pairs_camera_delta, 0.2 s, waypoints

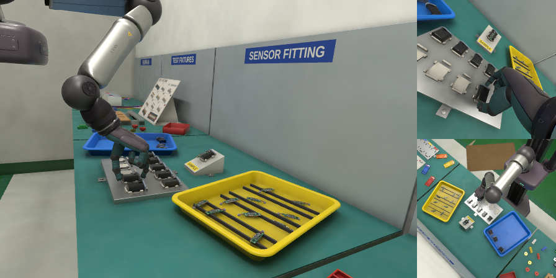R -200 92 683, -7 97 22, 90 -3 44, 30, tips 15 15 124, 15 76 126, 6 45 62, -10 43 56, -22 42 51. Base. Camera 1096, 7 -97 -23

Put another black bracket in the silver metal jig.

position x=+0 y=-1 z=+0 grip=-1 thumb thumb_x=+0 thumb_y=+0 thumb_z=+0 index index_x=+0 index_y=+2 index_z=+0 middle middle_x=+0 middle_y=-1 middle_z=+6 ring ring_x=+1 ring_y=-2 ring_z=+4 little little_x=+0 little_y=-2 little_z=+4 | base forward=+0 left=+0 turn_left=+0.0
